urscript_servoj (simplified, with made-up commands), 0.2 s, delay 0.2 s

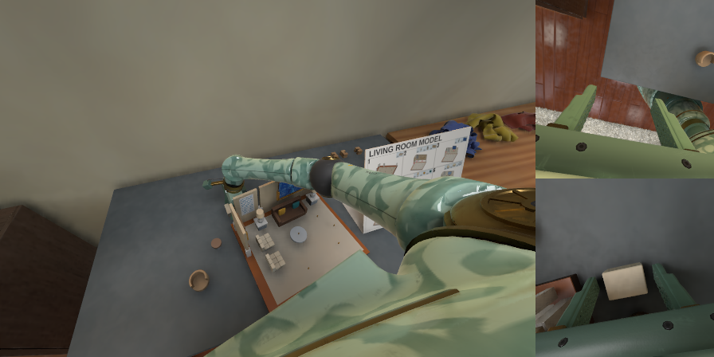R joints 57 18 -74 57 91 -77 -28, 526 -116 20, 2 23 -97, 99 -10 0, 69. L joints 51 70 -34 130 145 -143 98, 336 330 320, 0 1 -100, -21 -98 -1, 70. Torso joints 415. Base. Head -30 49. Camera 109 -39 649, 57 -33 -75, -50 -86 0
right: servoj([0.9933, 0.3190, -1.2925, 0.9953, 1.5864, -1.3386, -0.4898])
right: rq_move(95)
left: servoj([0.8976, 1.2171, -0.5968, 2.2731, 2.5329, -2.4958, 1.7057])
left: rq_move(92)
set_torso([0.415])
set_base([0.000, 0.000, 0.0000])
set_head([-0.5271, 0.8496])

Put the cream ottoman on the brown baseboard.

right: servoj([0.9925, 0.3201, -1.2917, 0.9953, 1.5880, -1.3401, -0.4904])
right: rq_move(175)
set_base([0.000, 0.000, -0.0002])
